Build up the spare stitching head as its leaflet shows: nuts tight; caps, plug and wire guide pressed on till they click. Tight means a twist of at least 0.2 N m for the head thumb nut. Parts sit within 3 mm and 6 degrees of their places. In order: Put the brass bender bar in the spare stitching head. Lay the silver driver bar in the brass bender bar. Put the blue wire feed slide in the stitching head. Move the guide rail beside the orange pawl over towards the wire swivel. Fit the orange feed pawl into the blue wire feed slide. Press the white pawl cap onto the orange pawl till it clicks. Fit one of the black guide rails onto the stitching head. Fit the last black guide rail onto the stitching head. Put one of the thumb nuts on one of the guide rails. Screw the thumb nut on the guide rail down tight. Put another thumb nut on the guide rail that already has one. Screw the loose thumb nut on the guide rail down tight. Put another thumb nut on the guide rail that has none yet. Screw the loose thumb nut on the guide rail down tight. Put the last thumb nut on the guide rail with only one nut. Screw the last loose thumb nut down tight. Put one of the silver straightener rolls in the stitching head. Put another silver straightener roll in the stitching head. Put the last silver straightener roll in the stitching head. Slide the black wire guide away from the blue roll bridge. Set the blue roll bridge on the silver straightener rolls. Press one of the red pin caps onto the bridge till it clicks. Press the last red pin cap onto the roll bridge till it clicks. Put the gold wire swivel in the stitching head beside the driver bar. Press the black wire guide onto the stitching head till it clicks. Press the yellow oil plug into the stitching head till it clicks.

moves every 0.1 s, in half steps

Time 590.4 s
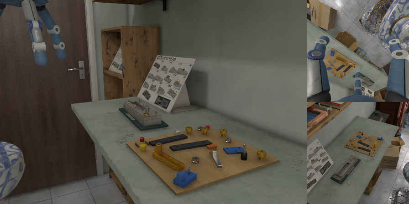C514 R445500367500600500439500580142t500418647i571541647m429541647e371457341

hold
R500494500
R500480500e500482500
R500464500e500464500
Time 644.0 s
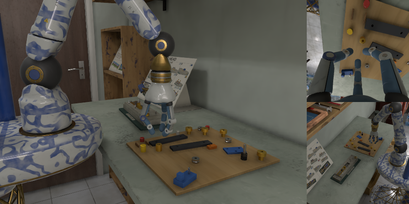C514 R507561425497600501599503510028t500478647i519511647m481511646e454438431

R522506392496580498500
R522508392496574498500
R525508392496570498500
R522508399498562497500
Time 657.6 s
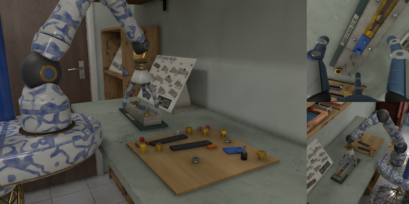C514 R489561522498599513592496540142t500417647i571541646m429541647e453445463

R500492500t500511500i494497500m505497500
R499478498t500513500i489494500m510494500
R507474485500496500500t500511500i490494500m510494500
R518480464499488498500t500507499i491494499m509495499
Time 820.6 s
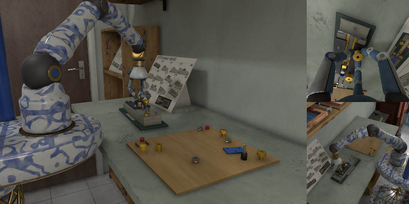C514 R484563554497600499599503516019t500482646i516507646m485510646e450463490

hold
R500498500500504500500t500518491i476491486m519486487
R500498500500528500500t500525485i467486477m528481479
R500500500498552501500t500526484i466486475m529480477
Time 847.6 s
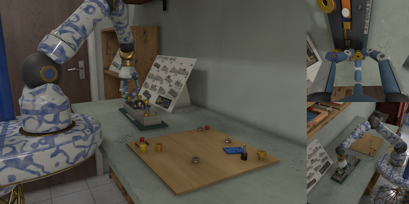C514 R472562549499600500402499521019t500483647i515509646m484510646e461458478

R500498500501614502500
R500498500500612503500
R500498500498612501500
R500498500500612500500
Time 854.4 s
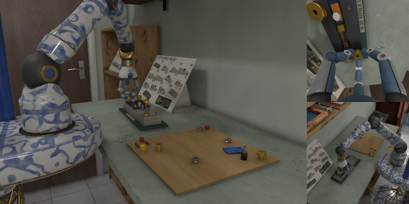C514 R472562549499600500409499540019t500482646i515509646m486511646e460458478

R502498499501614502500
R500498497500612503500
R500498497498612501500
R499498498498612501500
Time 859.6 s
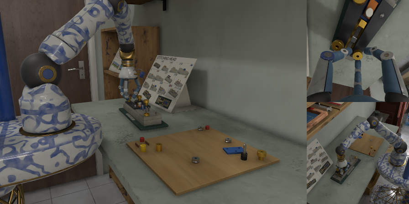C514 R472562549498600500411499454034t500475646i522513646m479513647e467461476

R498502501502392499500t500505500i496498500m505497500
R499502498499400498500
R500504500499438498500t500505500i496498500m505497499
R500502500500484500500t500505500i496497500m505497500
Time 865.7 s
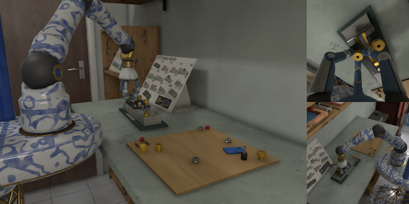C514 R472563549499600500577501436021t500481646i516510646m485509646e435457490

R499500498500484500500t500499500i503499500m501503499
Rt500498500i504499500m500503500
Rt500496500i506500500m495503500
Rt500495499i507502500m493502500
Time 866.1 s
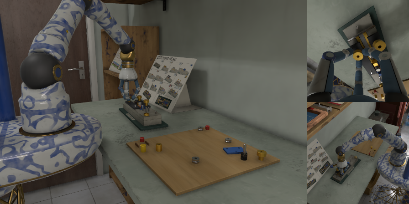C514 R472563548499600500580501439027t500477646i518510646m484513646e435456489

Rt500496500i507503501
Rt500503500i504502501m501496500
R502500503t500503501m502497501
Rt500504500
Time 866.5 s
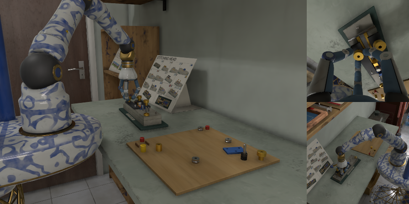C514 R472563549499600500580501439027t500478647i519511645m482511647e435456489

R502500503t500504500m504497500
Rt500505500m505497500
hold
R503500500t500501500i503501501m501499499
Rt500505497i495497498m508495495
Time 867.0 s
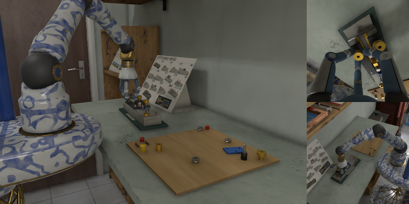C514 R472563549499600500580501439024t500481647i519511645m484509647e435456489

Rt500511494i488493494m515491491
R501500502500504500500t500517491i481489489m522488486
R501500502500524500500t500524486i474485483m530483478
R503500500500544500500t500525486i473484482m531482476
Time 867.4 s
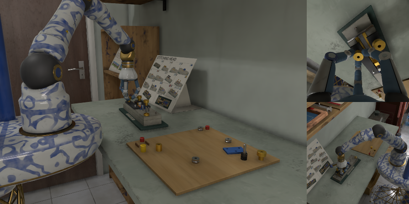C514 R472563549499600500572501431019t500483645i517509644m486510646e435457490

R503500500500554500500t500524486
R503500500500558500500t500524485i471487481m529480476
R504500502500560500500i469489481m527478477
R504500502500556500500i467491480m524476477
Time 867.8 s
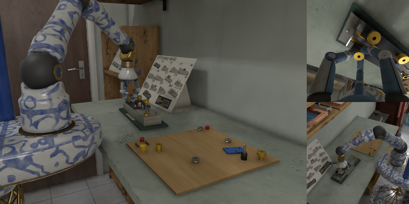C514 R471563549498600501539501408019t500484645i520504644m491514645e432457491

R506500501500536500500i466494480m522473478
Rt500522488i470498484m519472480
Rt500523486i469499483m520470478
Rt501524486i467499482m521468477
R502500499500504500500m521467476
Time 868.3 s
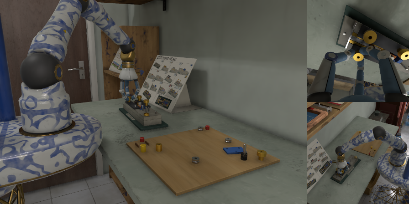C514 R472563549498600501529501404019t500484645i518503643m491515645e431458491

R502500499500520500500i467500482m521466476
R502500499500538500500
R500500497500548500500t501524485i467503482m520464475
R499500498498546501500
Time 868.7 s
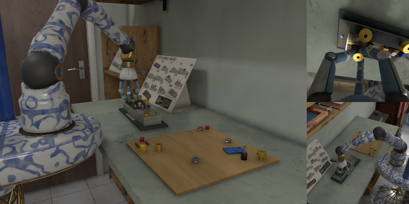C514 R472563549498600501508501400019t500483645i518503643m490514645e430458492

R502500499497530500500t501524485i466504482m519463474
R502500499499514498500t501525485i467499481m522468475
hold
hold
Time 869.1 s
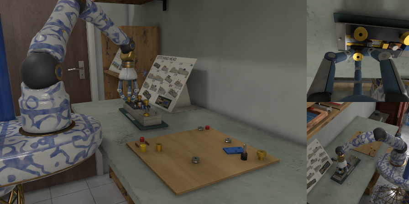C514 R472563549499600500495500400019t500483645i516509644m486509646e429459493

R502500499500480500500
R506500498500460500500t501519490i487488491m520487485
R504498495500454500500t500504499i510499507m502509503
R501498492502458499500t500495502i523506515m494518508
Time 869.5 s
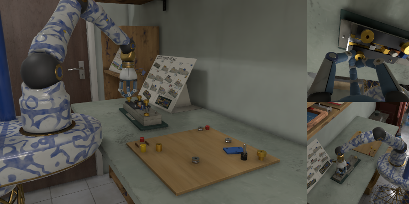C514 R472563550499600501517501401012t500486645i489508629m491488638e430458492

R501498492500470500500t500494501i522510513m493519507
R504502492500482500500t500494500i521510512m493518506
Rt500495501i519509511m497512503
Rt500457502i525504513m501506501
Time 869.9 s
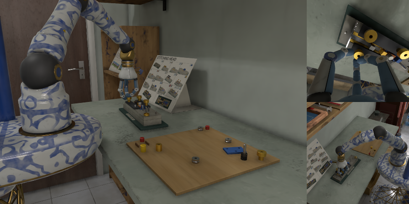C514 R471562549499600501531501405016t500480646i498509633m483506646e431457491

Rt500457501m500504501
Rt500470499
R504508502500496500500t500513498i526509513m492505500
R504508502499480498500t500531499i531510514
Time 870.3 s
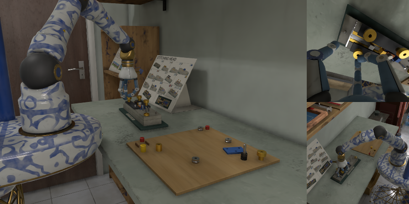C514 R471562549498600501532501405039t500445648i501507635m482511646e431457491

R504506502499466498500i536512514
R504506502500458500500i539516514
R506508501500460500500t500502499i528509512m501499500
R506510501500474500500t500504500i517506510
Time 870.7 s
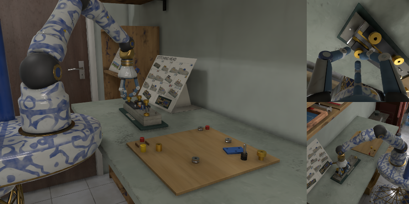C514 R471561549499600501556501417029t500471647i509508638m476514646e433456490

Rt500505498i509502507m506497498
R505512504500496500500t500513496i500497503m514492494
Rt500519492i494493498m522488488
Rt500498501i519507510m497502502
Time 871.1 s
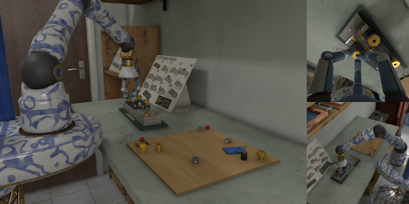C514 R472561549499600501559501420014t500480644i505506637m485509643e434456490

Rt500494503i524510512m492505504
Rt500492503i529513513m490505505
R501508502t500496502i533514514m494503503
R504510502500496500500t500497500i538516513m497501500
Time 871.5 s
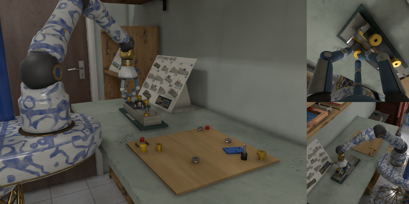C514 R471561549499600501560501420025t500474647i506506638m477514647e433456490

R504510502500482500500i542518512
R507510502500466500500i545519511
R507510502500458500500i548520510
R507510502500460500500t500502500i527512509m502499500
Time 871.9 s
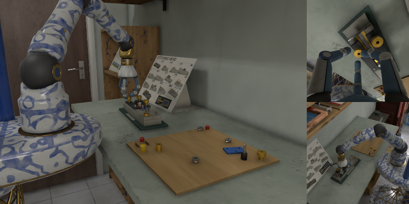C514 R471560549499600501574501433033t500472647i515509642m476514647e434455488

R505512504500474500500t500504499i506502505m506497498
Rt500511496i479489492m514492494
R501508502500496503500t500517493i470483486m522488489
Rt500498501i499500500m497502502
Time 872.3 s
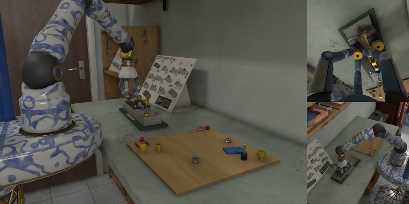C514 R472562549499600501581501442021t500480644i516509644m484509643e436456489

Ri507504503m493504504
Rt500493503i508505503m492505504
Rm495503502
Rt500499500i501501500m499501500
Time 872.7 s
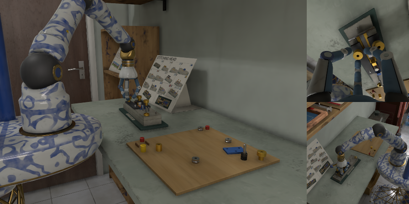C514 R472562549499600501582501442036t500474647i523513647m477513647e436456489

R500496500t500501500
R502480499m501499499
R508464491t500499500m500500499
R528462464500494500500t500499500
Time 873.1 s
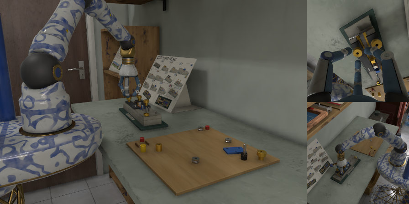C514 R473558548499600501582502442035t500474647i523513647m478513647e436454487

R549470439500488500500
R562484422500484500500
R567496416500482500500
R569502415497480500500
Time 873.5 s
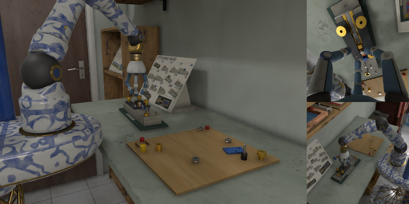C514 R485554533499600501587502452036t500473647i523513647m477513646e441448478

R569502415497478500500
R569502415500478500500
R569502415500476500500
R570502416499476498500
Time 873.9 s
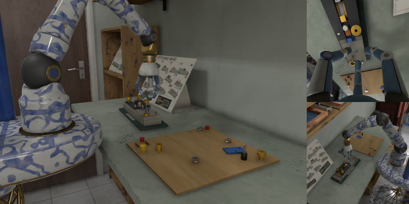C514 R499554515499600501594502467036t500473647i523513647m477513646e448446470

R570504416499476498500
R569504415499474498500
R569502415499474498500
R569502415500474500500
